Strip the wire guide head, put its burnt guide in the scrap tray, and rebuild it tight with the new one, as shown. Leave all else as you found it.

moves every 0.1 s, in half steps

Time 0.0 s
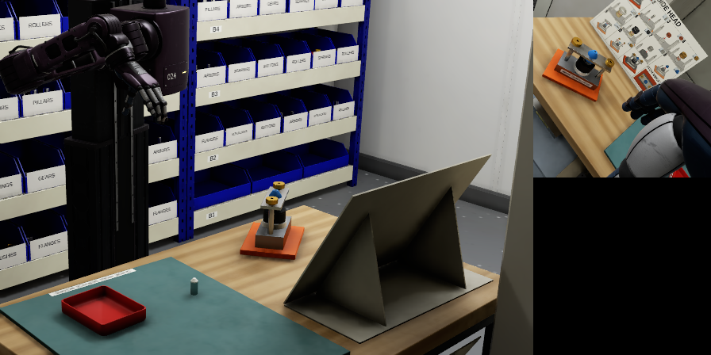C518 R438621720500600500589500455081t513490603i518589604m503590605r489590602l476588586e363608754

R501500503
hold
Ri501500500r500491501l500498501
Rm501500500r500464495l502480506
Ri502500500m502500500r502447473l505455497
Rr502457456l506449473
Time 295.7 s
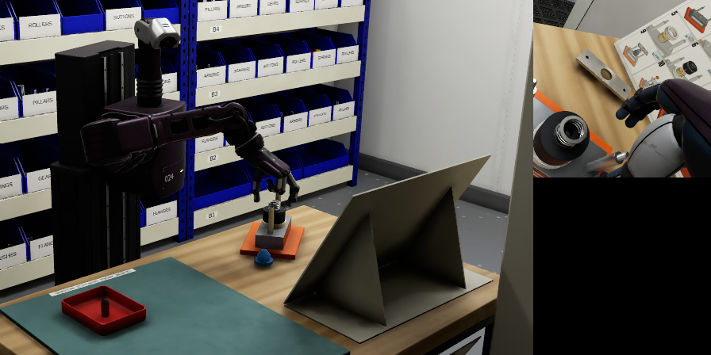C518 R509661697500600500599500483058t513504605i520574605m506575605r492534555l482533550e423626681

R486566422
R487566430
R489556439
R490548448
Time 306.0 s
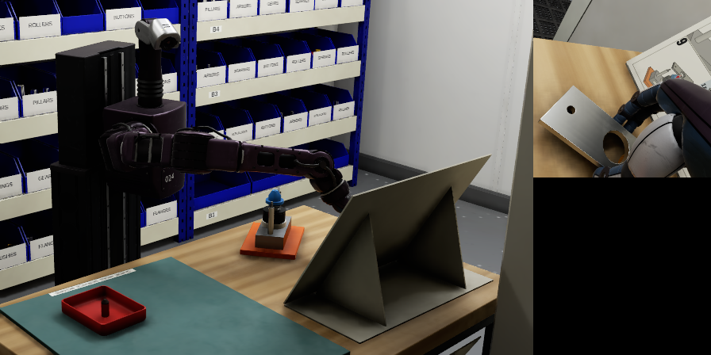C518 R556684702500600500599500485040t513511604i520564605m506564605r492534554l482533549e466634695

Ri499492499r500500497l501500498
Rt501519497i499490499m499490498l501501498
R499496502i499490498r500500498
Rr500500498l500500498
hold
Rt501520496r500500498l500500498
hold
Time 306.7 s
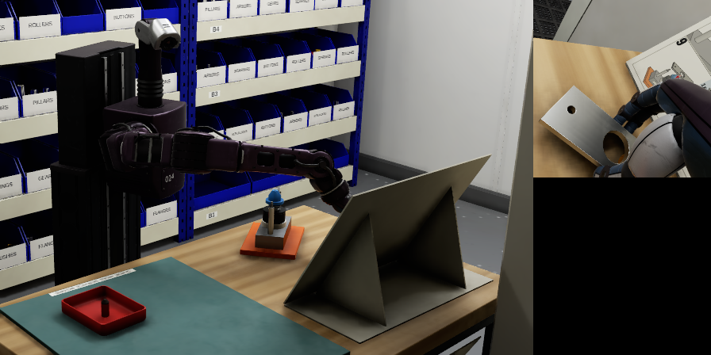C518 R556684702500600500599500485039t513512605i520563605m505563605r492534550l482533545e466634695

R497484503r500501498l500501498e499488502
R492460504e493474502
R478434508
R458418511r500501499l500501499
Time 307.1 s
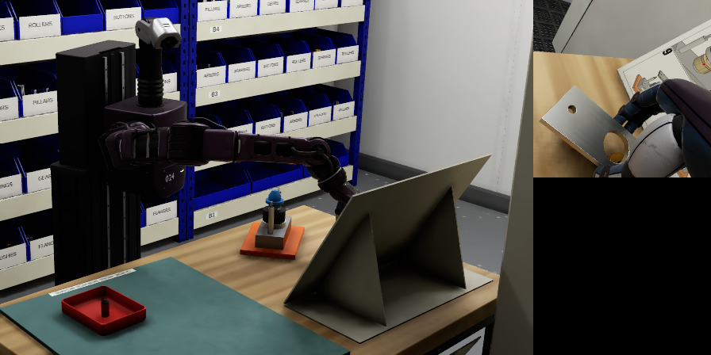C518 R553675702500600500599500485039t513512604i520563605m505563605r492534549l482534544e464629694

R439412513
R423414516
R416422518e429462480
R414424518r500501499e427460486
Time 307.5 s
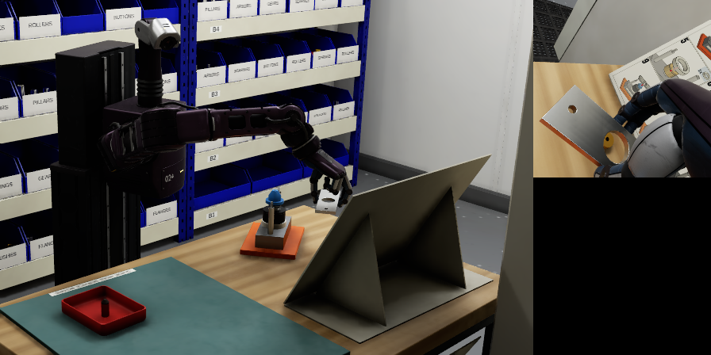C518 R537659705501600500599499485039t513512604i520563605m505563605r492535548l482535543e451621690

R413422520
R413424520
R411432519
R410450518e429488491
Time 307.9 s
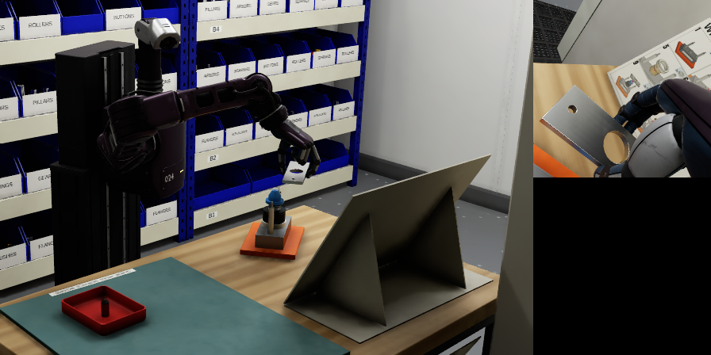C518 R519645708501600500599499485039t513512604i520563605m505563605r492536547l482535543e436615687

R425484515e440498491
R454530512e460514487
R481558506e481522487
R497558503
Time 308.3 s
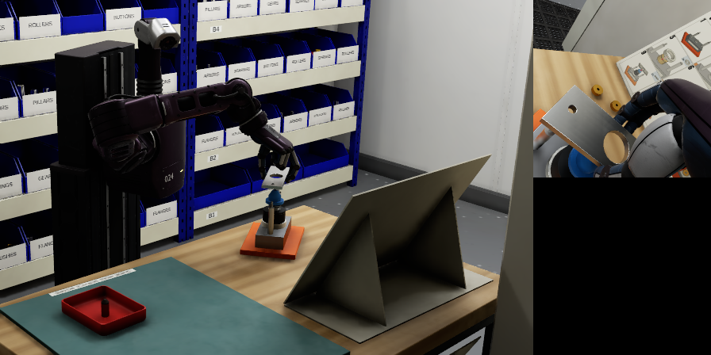C518 R511651709500600500599500485039t513512604i520563605m505563605r492536547l482535543e427617685

R499538502
hold
hold
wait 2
R499500504
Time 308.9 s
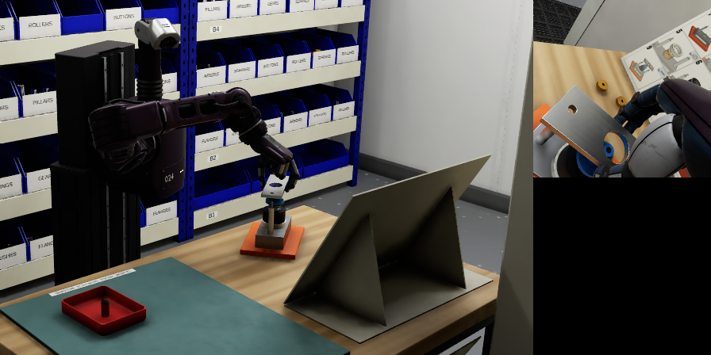C518 R511655709500600500599500485039t513512604i520563605m505563605r492536547l482535543e427619684

R499502504
R499506504
R499508502500498500500
R499510502
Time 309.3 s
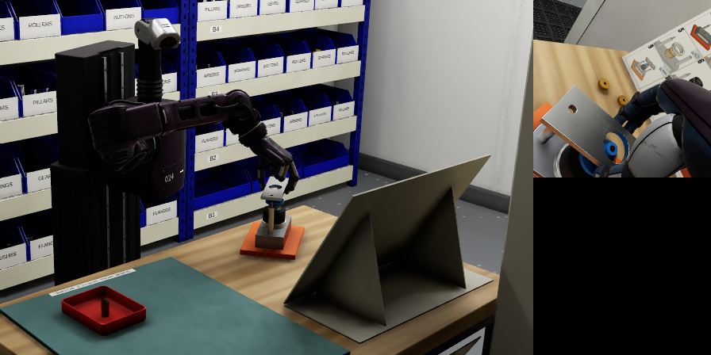C518 R511656709500600500599500485039t513512604i520563605m505563605r492536547l482535543e427620683

R501510503
R501510504
R499508504
R499508502
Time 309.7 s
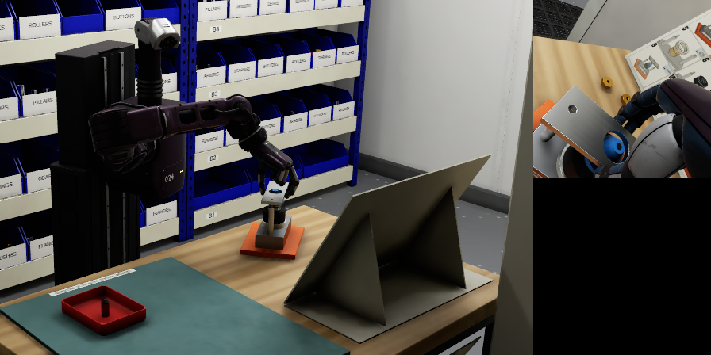C518 R511659709500600500599500486039t513512604i520563605m505563605r492536547l482535543e427621683

R499508502
R499510502
R499510502
R499506504
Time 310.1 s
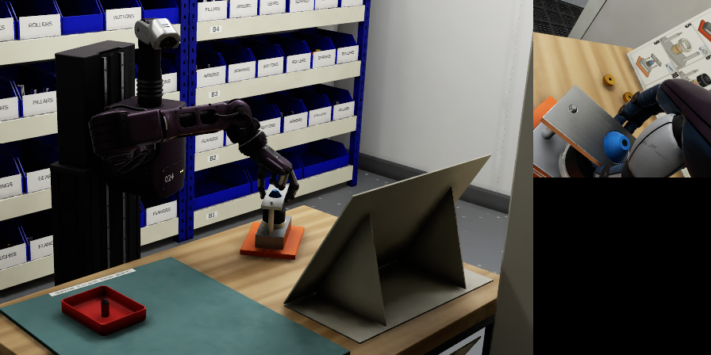C518 R511661709500600500599500486039t513512604i520563605m505563606r492536547l482535543e427622683

R499502504
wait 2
R499500502t500510499i500495499m500495499
Rt500499500i500499500m500499500
Rt500498500i500502500m500502500
Rt500496500i500504500m500504500
Rt500494500i500508500m500509500r500500501l500500501
